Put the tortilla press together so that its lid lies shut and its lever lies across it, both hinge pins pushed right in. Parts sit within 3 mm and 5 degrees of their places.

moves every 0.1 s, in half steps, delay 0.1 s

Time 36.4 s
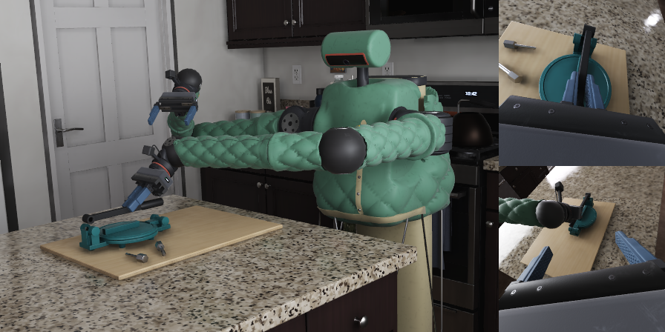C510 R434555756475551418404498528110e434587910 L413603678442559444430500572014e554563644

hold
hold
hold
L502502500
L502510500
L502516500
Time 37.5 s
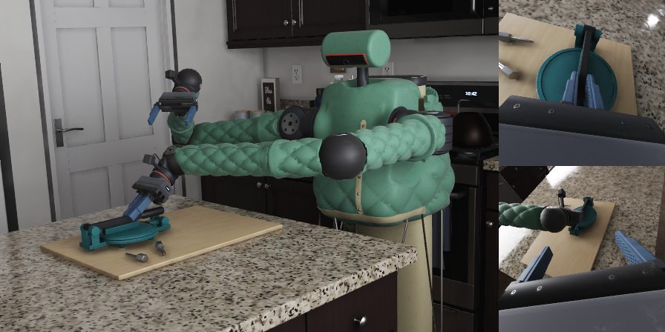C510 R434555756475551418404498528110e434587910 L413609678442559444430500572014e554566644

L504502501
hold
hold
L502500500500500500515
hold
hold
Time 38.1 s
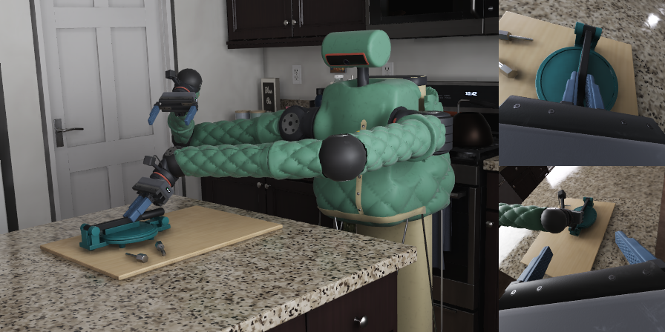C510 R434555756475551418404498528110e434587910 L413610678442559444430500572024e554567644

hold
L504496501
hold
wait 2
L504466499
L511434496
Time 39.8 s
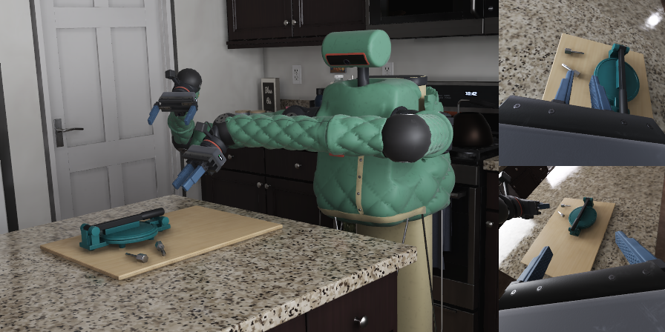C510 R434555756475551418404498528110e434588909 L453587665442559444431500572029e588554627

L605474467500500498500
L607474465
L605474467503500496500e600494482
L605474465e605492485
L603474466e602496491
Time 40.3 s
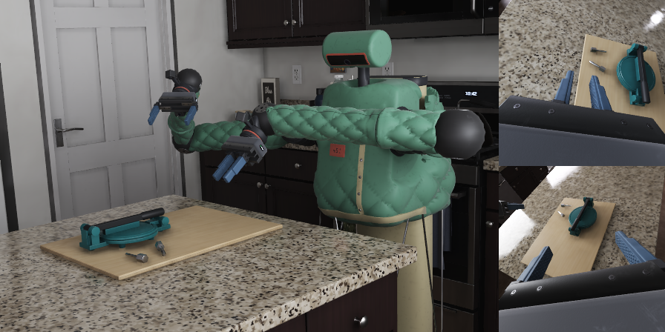C510 R434555755475551418404498528110e434588909 L480580656442560445431500572029e615552620

L605476467e608502494
L605474467e611502499
L605472467502500498500e614502503
L605474467e612504509
L605474467e616506514
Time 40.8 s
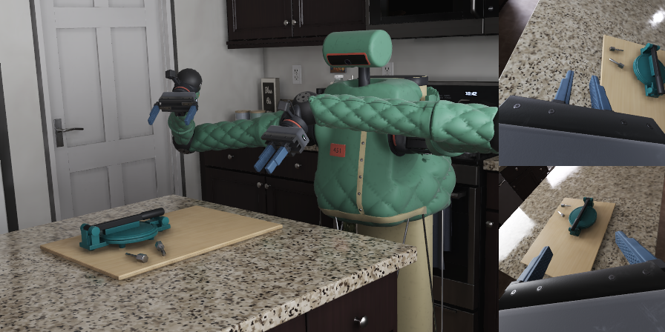C510 R434555756475551418404498528110e434589909 L506574648443561446431500572029e645551619

L605474467e616508520
L605474467500498498500e614510524
L607474467e614514530
L603474466502500498500e615514536
L603474466
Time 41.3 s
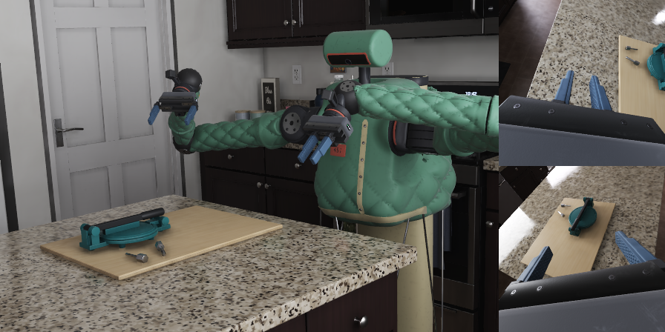C510 R434555756475551418404498528110e434589909 L533568639444562445430500572029e677553624

L605472465
L607474467500500498500
L605474467
L605474467
L605474467
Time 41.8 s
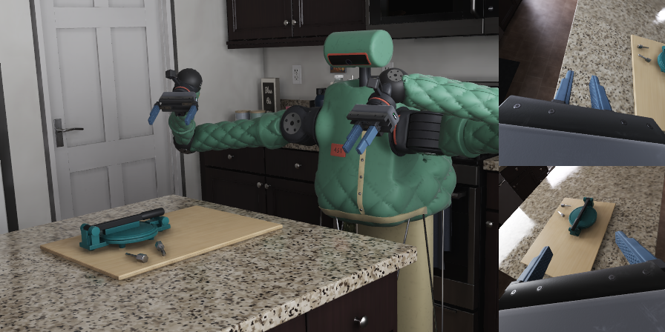C510 R434555755475551418404498528110e434589909 L559562631444563446431500572029e706559637

L596476471502500498500
L587478473
L572482478
L557486483
L533490490
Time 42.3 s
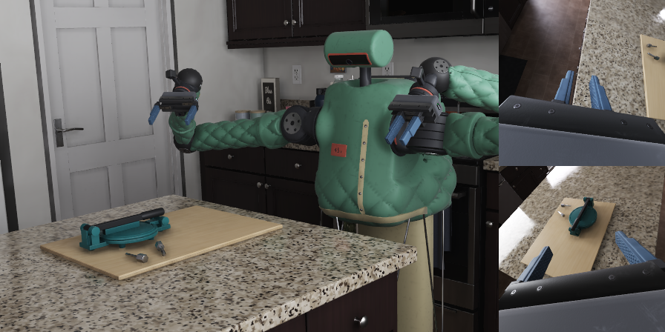C510 R434555755475551418404498528110e434589909 L581557624444564447431500572029e728565653

hold
hold
hold
hold
hold
hold
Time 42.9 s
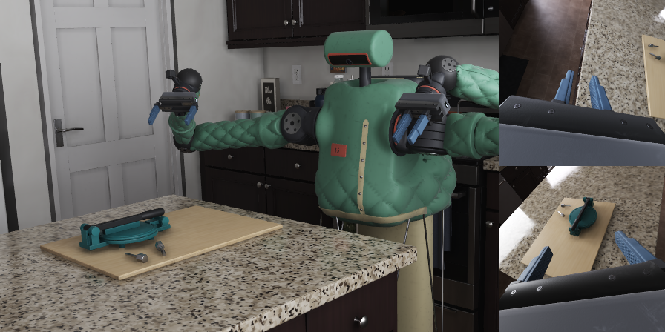C510 R434555755475551418404498528110e434589909 L583556622445564447431500572029e731566656

L501498504
hold
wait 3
R502498502
R500500500
R498502500500500498500
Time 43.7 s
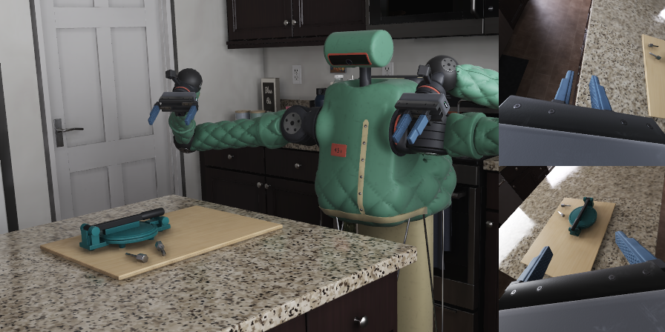C510 R434555755475551418404498528110e434589909 L583556623445564447431500572029e731566656

R496502497498498498500e497502493
R495504497498498498500e496508489
R493506494499498496500e495510493
R491508492499498496500e496502491
R492508490499496496500e494506489
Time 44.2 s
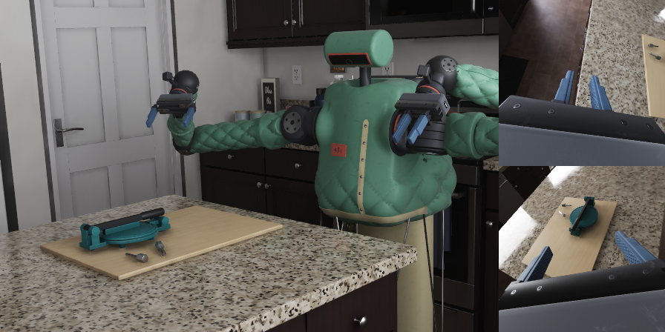C510 R433557754478552417404501527110e434591908 L583556623445564447431500572029e731566656

R490510488499496494500e493508486
R491512486499496494500e492510482
R490512481497496493500e491514484
R490514480497494493500e490514478
R490516478499494494500e487518473
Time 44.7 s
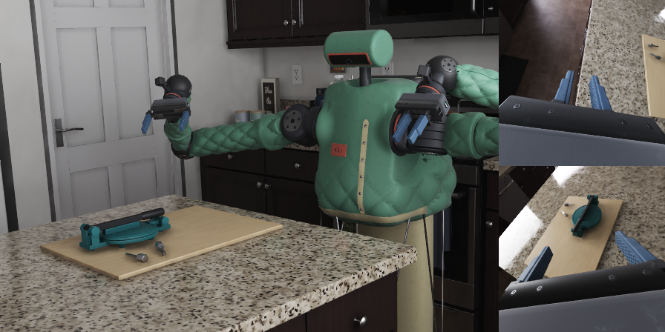C510 R430560749484552416403506523110e432594904 L583556623445564447431500572029e731566656

R491516474500494492500e485520472
R492518470498492491500e485522464
R493518466498492491500e485524466
R494522462499492494500e482524457
R496520458499492494500e481522455
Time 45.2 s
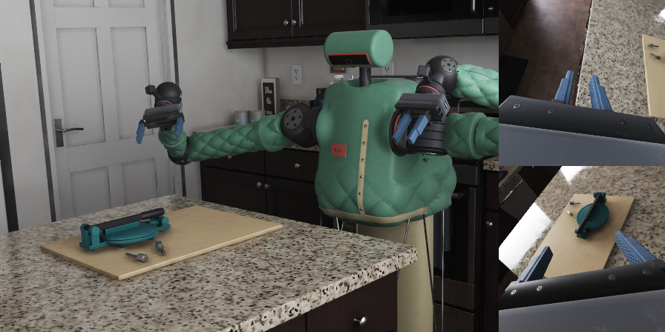C510 R427565741493552415402514516110e429599898 L583556623445564447431500572029e731566656

R497520456500490492500e480524451
R500522453498488491500e480524447
R501522447499488494500e479520445
R506522444499490494500e479518445 L502496502
R506520442499490494500e478510438
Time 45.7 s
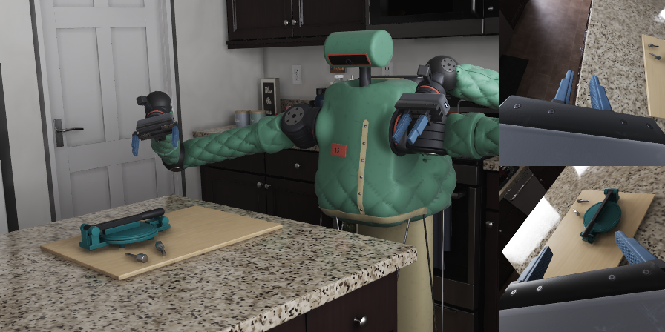C510 R427572728504552415402520507110e424603887 L583556623445564447431500572029e731566656

R510522441501488494500e478510438
R513522437501486496500e478506438
R516522434501486496500e477502432
R518522434501488496500e479500434
R520520435503488496500e478492428
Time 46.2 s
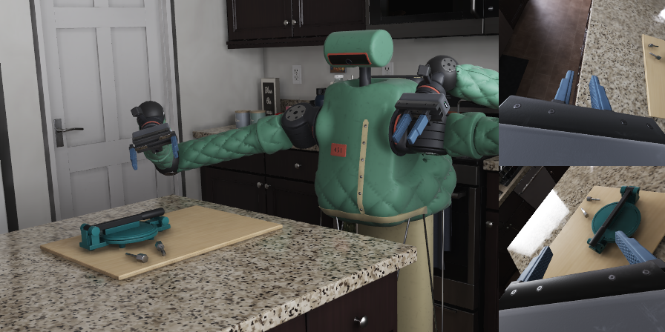C510 R429578711516552416403524496110e419603872 L583556623445564447431500572029e731566656

R522520433504486499500e478490428
R522520433504488501500e480486428
R524520434504488501500e482482431
R526520436504488501500e483478433
R523520437504488503500e484472429
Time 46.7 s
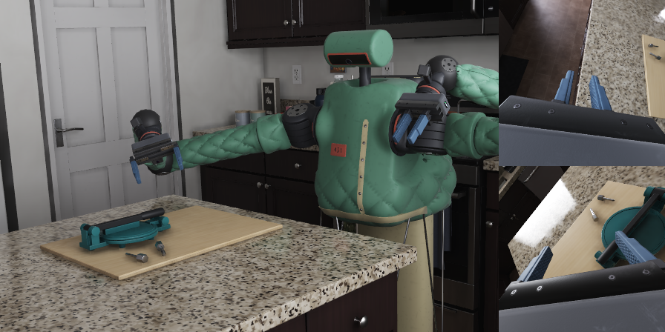C510 R435584693526555421404525486110e414600856 L583556623445564447431500572029e732566657

R523520439505488503500e485472434
R522518443505490505500e487466434
R522518445505490505500e489462434
R519518449505492507500e491458435
R516518452507492508500e492458439
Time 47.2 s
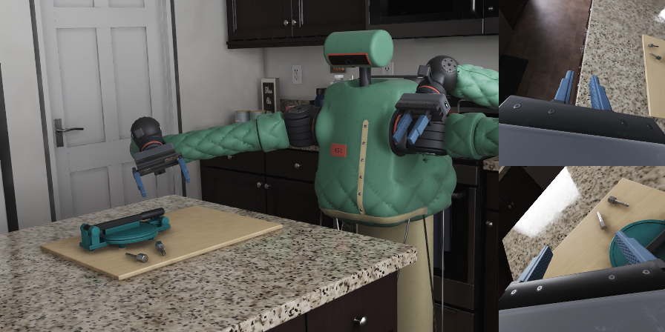C510 R441590677532560426405523478110e410591840 L583556622445564447431500572029e732566657

R514516454507492508500e495456438
R513514458507492508500e497460446
R508514461506494509500e497456446
R505516466506494509500e500454451 Le491500492
R500514469506496509500e502456453 Le489500492
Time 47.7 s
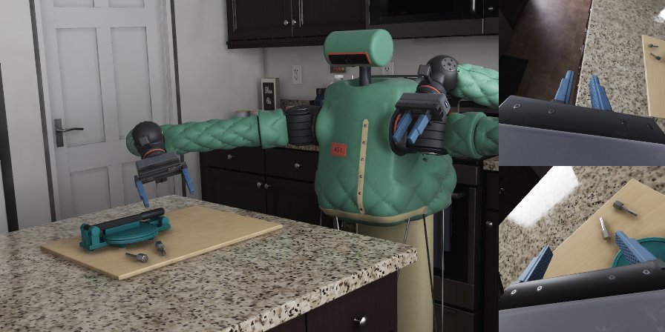C510 R444595665531566432405517473110e409579827 L583557623444564447431500572029e732566657

R500506471504496509500e502452453
R497514475506496509500e503458458 Le495500495
R495508476506496509500e505458456
R492506480506498511500e505456464
R489504483504498511500e507458469
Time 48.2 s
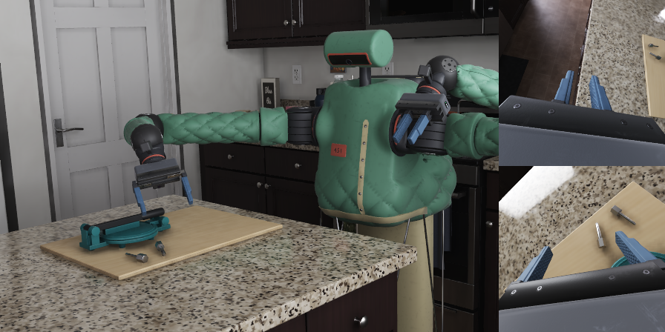C510 R443599657529572437405511470110e409566818 L583556623444564447431500572029e732566657

R489502485504498509500e507464469
R486502489505500507500e507472469
R488498489502500509500e507472469
R487504493502500509500e507472477
R489498494503500507500e507474475
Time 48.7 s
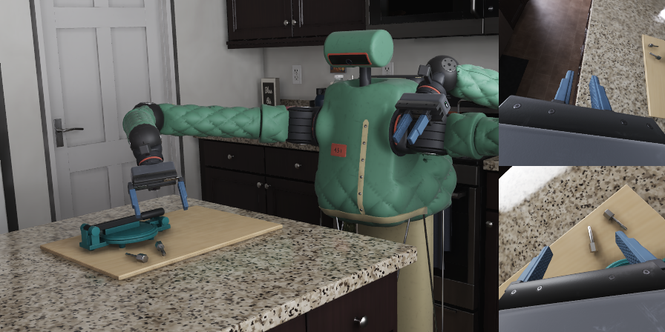C510 R440600653523576440405505469110e411556813 L583556623444564447431500572029e732566657

R489498496503500505500e507478477
R491498496503500505500e506484481
R492500498501500504500e505492478
R494496499501500504500e504494482
R496496501e503496484
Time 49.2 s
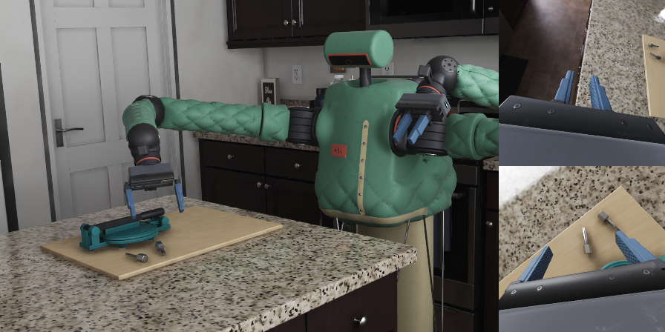C510 R438600651520578441405501469110e412550810 L583556622444564447431500572029e731566657

R497498504e502500488
hold
hold
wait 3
R501494504
R501494506
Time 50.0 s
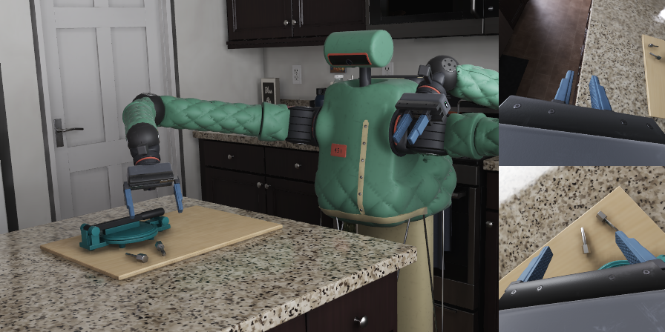C510 R437600651519579442405501469110e412549809 L583556623444564447431500572029e732566657

hold
hold
hold
R500518502500500500460
R502540502500500500460
R502554502500500500460
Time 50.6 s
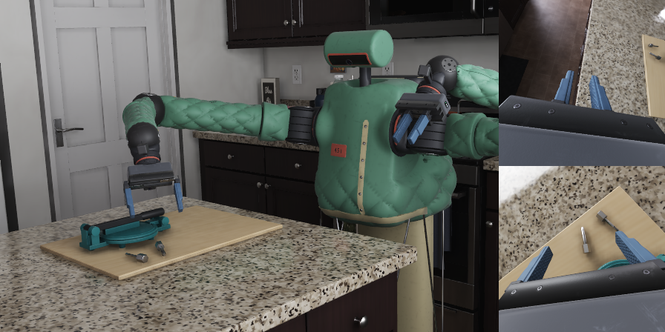C510 R437601652519579442405500469110e412549810 L583556623444564447431500572029e732566657

R500552502498500500460
R499552504498500502466
R501550504
R502546502
R502538502e501516486
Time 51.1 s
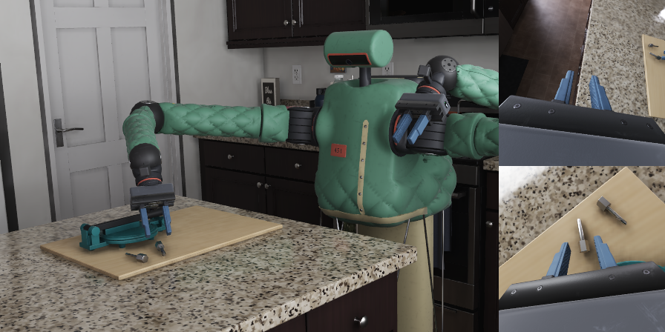C510 R437615652519579441405500469042e411556809 L583556623444564447431500572029e732566657

R499524504
hold
R499498504
R502496502500500500460
R500496502500500500460
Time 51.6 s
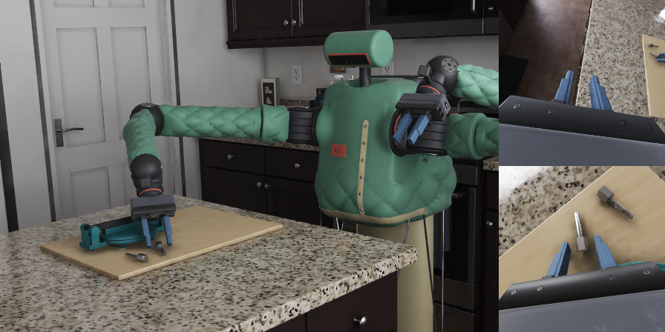C510 R437621652519579441405500469042e411557809 L583556623444564447431500572029e732566657

R500498502500500500462
R499498504
hold
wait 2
R502466502
R499434504
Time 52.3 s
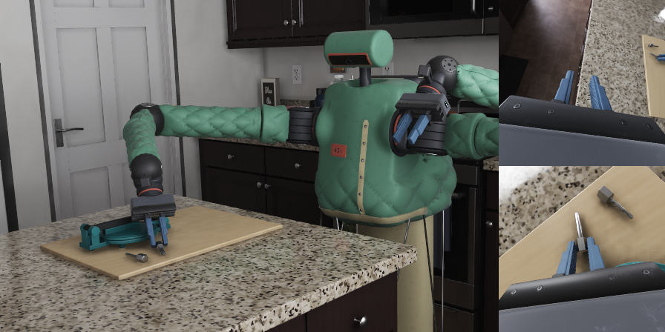C510 R437621652519579441405500469020e411557808 L583556623444564447431500572029e732566657

R491402506500498500500
R477400514498496500500
R450414522498492500500e499492516
R424440533496486497500e495510523
R406468540496482497500
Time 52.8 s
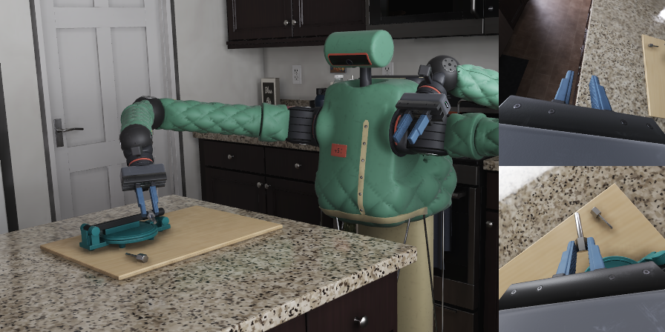C510 R430600655521578442406500465020e411552813 L584556623444564447431500572029e731566657

R401488543496480497500
R399496544496478499500
R401496543496478499500
R401496543496478499500e498532500
R399498544496480497500e499524487
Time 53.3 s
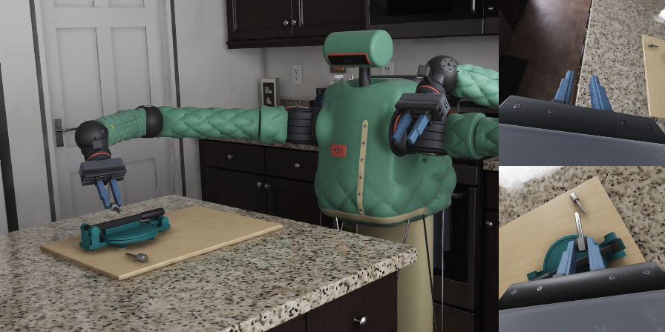C510 R405597665533576445414500448020e410559820 L583556623445564447431500572029e732566657

R401498543496480497500
R399502544496480497500
R404508541496480497500
R410520538496484497500
R439542526498488500500
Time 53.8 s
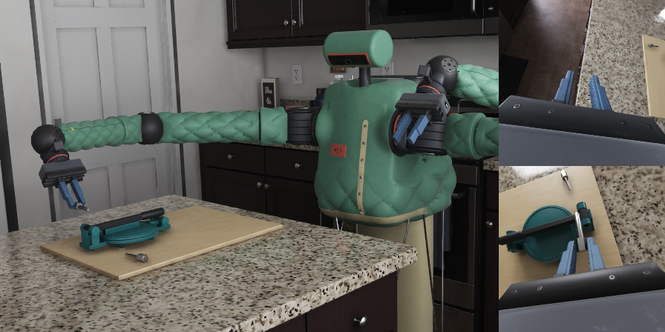C510 R379599675545573449425500434020e409565818 L583556623444564447431500572029e732566657

R473558511498492500500
R506550493
R518528481e504512472
R519508486
hold
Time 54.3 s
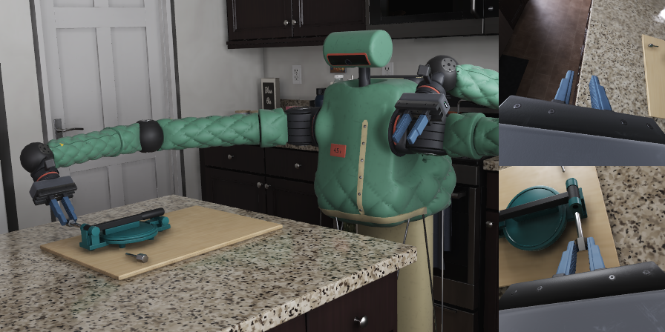C510 R376610675548573451428500430020e410571814 L583556623445564447431500572029e732566657

hold
hold
hold
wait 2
R502498500
hold
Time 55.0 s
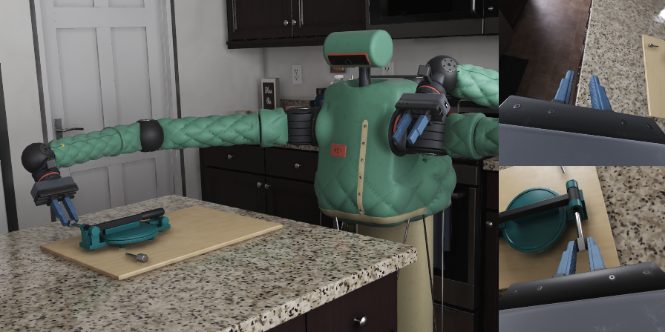C510 R376610674548573451428500430020e410571814 L583556623444564447431500572029e732566657

hold
hold
R502496500
R505496497
R511496494
R515496489
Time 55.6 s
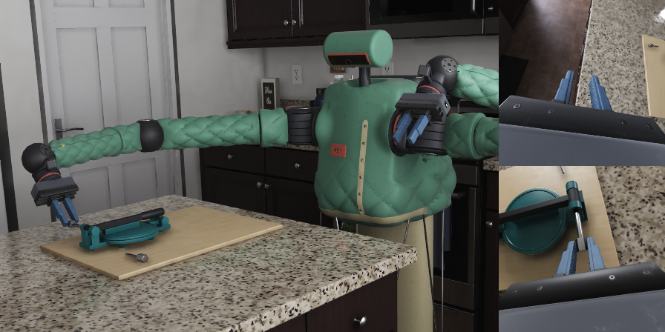C510 R377610674548573451428500430020e410571813 L583556623444564447431500572029e732566657

R520496484
R523496478
R525496477
R525496479
R523496480
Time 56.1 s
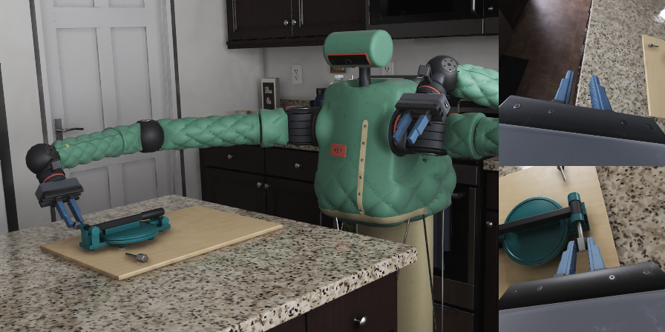C510 R382610669548573451428500430020e410571811 L583556623444564447431500572029e732566657

R520496484
R517496485
R515496489
hold
hold
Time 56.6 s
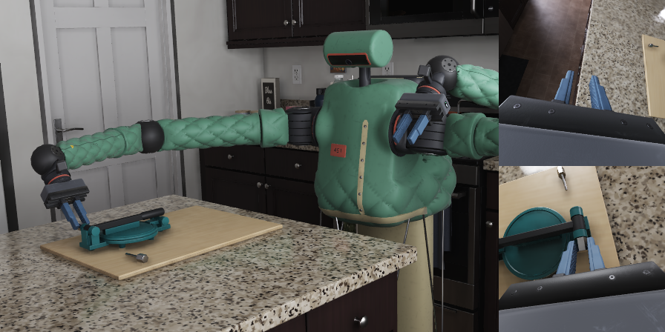C510 R386610664548573451428500430020e411571808 L583556623444564447431500572029e732566657

hold
hold
R504498501500500500510
hold
hold
hold
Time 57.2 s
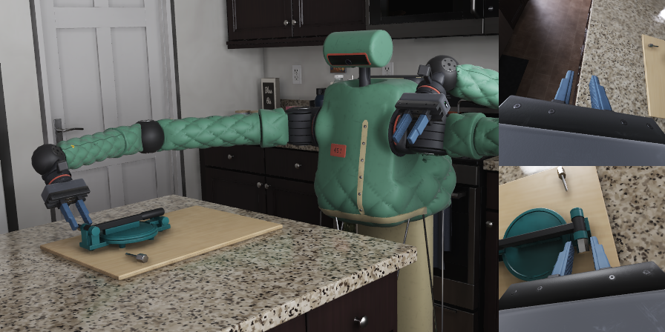C510 R387610663548573451428500430030e411571807 L583556623444564447431500572029e732566657

hold
hold
hold
hold
R499496504
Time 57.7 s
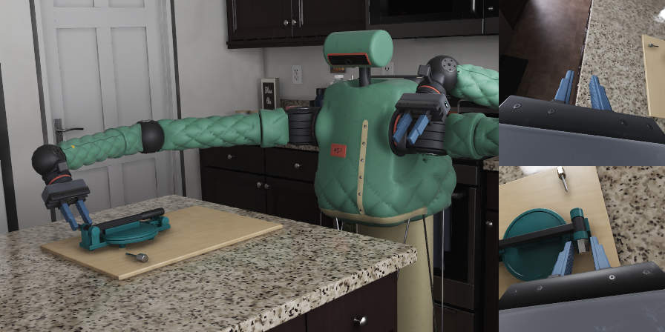C510 R387610664548573451428500430030e411571807 L583556623444564447431500572029e732566657

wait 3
R488472516500500500512
R483448523
R503432507502498502500
R540436476505496505500e509462455
R570452447507494508500e514462433
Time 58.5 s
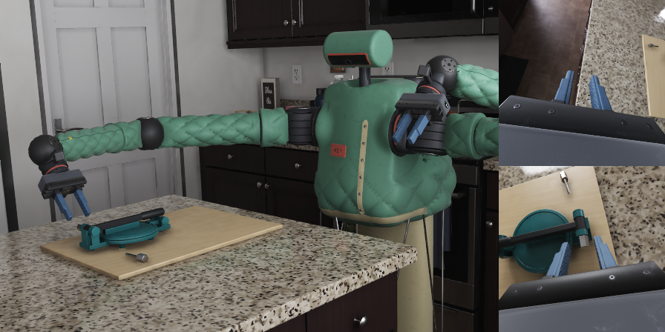C510 R385602666548573451428500430042e411567809 L583556623445564447431500572029e732566657

R581476435509494508500
R586496432509494508500
R586496432508494510500
R585498434508494510500
R585496434507494508500e531482419
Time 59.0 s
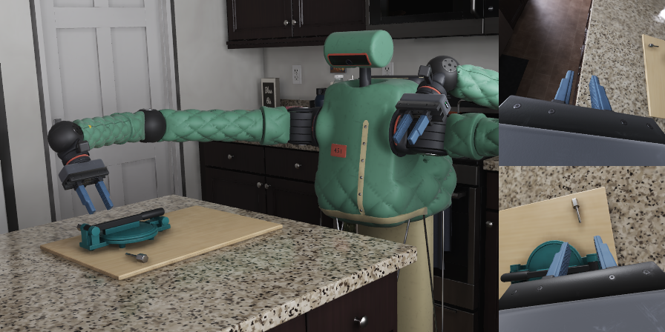C510 R405596649544580460432500426042e415560794 L583557622444564447431500572029e732566657

R587500434507496508500
R587506434506496509500
R575526442507496508500
R559546453505496507488
R534562476
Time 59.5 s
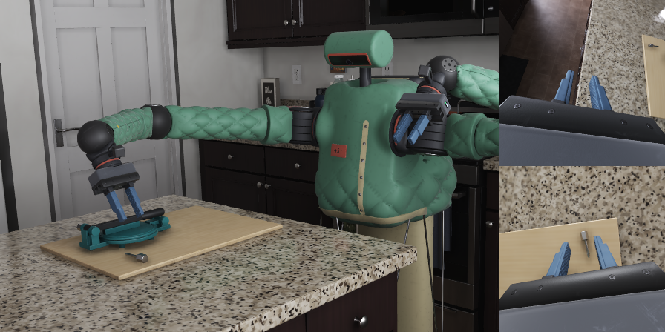C510 R427599632540586467436500424042e421555776 L584556622444564447431500572029e732566657

R511560494
R501538504500500500500
hold
hold
R502496502
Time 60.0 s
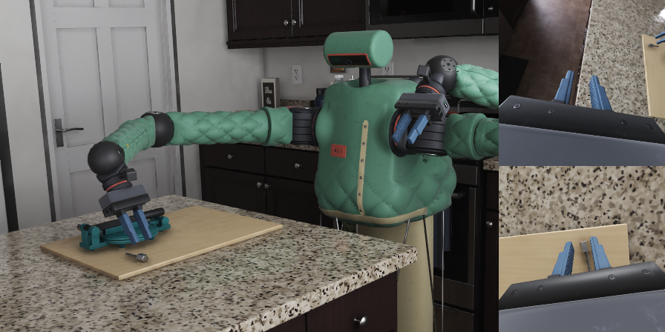C510 R431611628539587469436500423030e423560773 L583556623445564447431500572029e731566656

hold
hold
hold
hold
hold
